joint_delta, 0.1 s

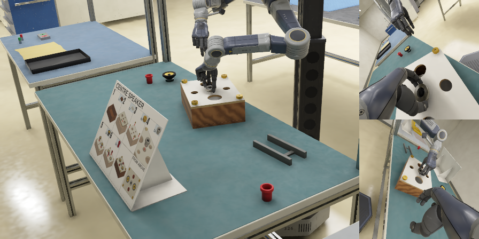R joints 30 63 -86 102 76 -63 -18, 385 37 1003, 0 0 -100, 7 100 0, 50, tips 14 14 124, 23 79 125, 6 80 125, -10 40 66, -22 39 59. L joints 96 60 -95 96 94 -74 -71, 366 333 935, 0 0 -100, -40 92 0, 43, tips 15 -17 125, 24 -75 126, 6 -75 125, -11 -43 56, -22 -42 51. Torso joints 671. Base. Camera 356 2092 1630, 8 -90 -43, -100 -5 -8

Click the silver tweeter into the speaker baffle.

R500500500501500500501500 L500510512512507491512504t500503500i500497500m500497500r500500500l500501501
